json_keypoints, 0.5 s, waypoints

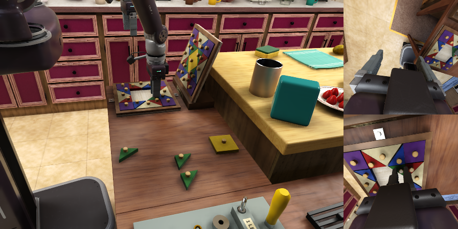R 446 -42 45, 0 -1 -100, -13 -99 1, 18. L 450 283 196, 1 0 -100, 0 -100 0, 94. Base. Camera 132 -820 502, 37 74 -55, 91 -42 5
{"right": {"points": [445.7, -41.4, 164.5, 448.2, -23.4, 44.4, 443.3, -60.9, 44.7]}, "left": {"points": [448.9, 283.5, 315.9, 450.0, 226.2, 196.1, 450.1, 340.2, 195.8]}, "base": [0.0, 0.0, 0.000]}

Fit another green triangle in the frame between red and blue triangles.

{"right": {"points": [437.9, -103.6, 184.5, 441.7, -82.3, 64.3, 435.8, -127.7, 64.8]}, "left": {"points": [450.2, 282.9, 316.1, 449.9, 225.9, 196.1, 450.0, 339.9, 196.1]}, "base": [-0.2, 0.0, 0.000]}
